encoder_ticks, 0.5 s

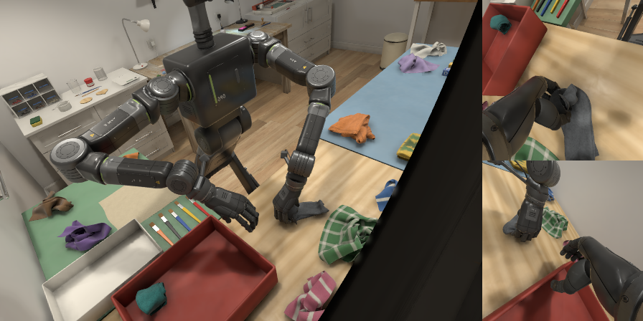R joints 60 83 -74 122 74 -39 7, 395 -296 968, 6 4 -100, 82 57 7, 60, tips 15 10 125, 21 85 126, 4 84 125, -13 85 122, -28 87 110. L joints 79 -2 -111 67 103 -53 -51, 410 -95 825, 12 27 -95, 38 87 30, 28, tips 16 -28 123, 21 -70 125, 4 -72 125, -13 -69 122, -27 -71 109. Torso joints 358. Base. Camera 843 -561 1619, -63 44 -64, 68 72 -17
2727,2995,1207,3438,2894,1605,2130,60,15,10,125,21,85,126,4,84,125,-13,85,122,-28,87,110,2941,2029,784,2806,3222,1449,1467,28,16,-28,123,21,-70,125,4,-72,125,-13,-69,122,-27,-71,109,358,0,0,2048

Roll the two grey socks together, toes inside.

2727,2995,1207,3438,2894,1605,2130,60,15,10,125,21,85,126,4,84,126,-12,84,122,-28,87,110,2940,2027,784,2805,3221,1449,1468,31,15,-25,124,21,-69,124,4,-70,125,-13,-66,122,-27,-68,109,358,0,0,2048
